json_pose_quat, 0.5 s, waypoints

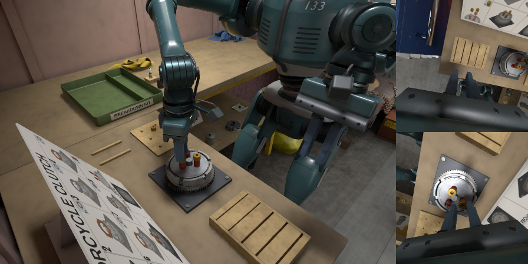R 495 -9 105, 0 -1 -100, 80 60 -1, 24. L 405 258 219, 26 0 -97, 1 -100 0, 18. Base. Camera 784 379 515, -54 -61 -58, -74 67 -1
{"right": {"position": [0.495, -0.009, 0.105], "rotation": [0.003, 0.447, 0.894, -0.006], "gripper": 0.024}, "left": {"position": [0.405, 0.258, 0.219], "rotation": [0.002, 0.992, 0.003, 0.130], "gripper": 0.018}, "base": [0.000, 0.000, 0.000]}

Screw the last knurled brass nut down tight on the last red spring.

{"right": {"position": [0.465, -0.103, 0.125], "rotation": [0.000, 0.047, 0.999, -0.007], "gripper": 0.030}, "left": {"position": [0.404, 0.257, 0.219]}}
